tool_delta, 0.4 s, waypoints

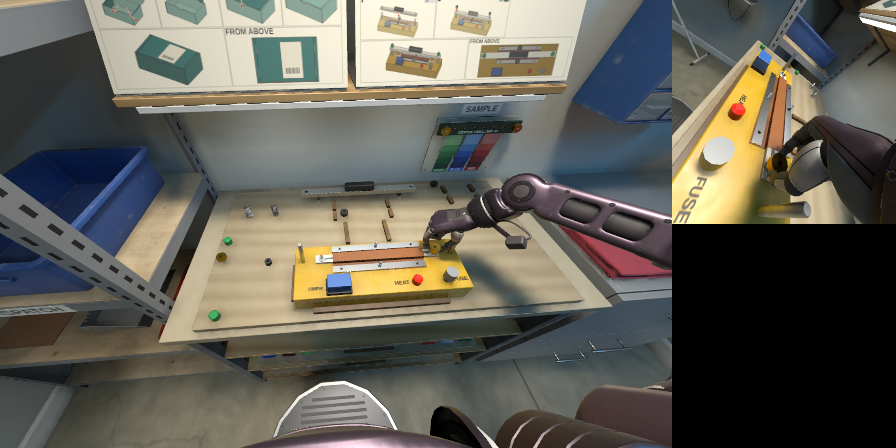R 234 435 311, 0 100 0, -96 0 27, 12, tips 14 22 104, 13 56 106, 6 38 58, -9 35 52, -18 34 47. Base. Camera 542, 0 75 66, 100 0 0

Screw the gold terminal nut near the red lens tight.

R500500500500500500502t487500500i512500500m500500499r500500500l500500500
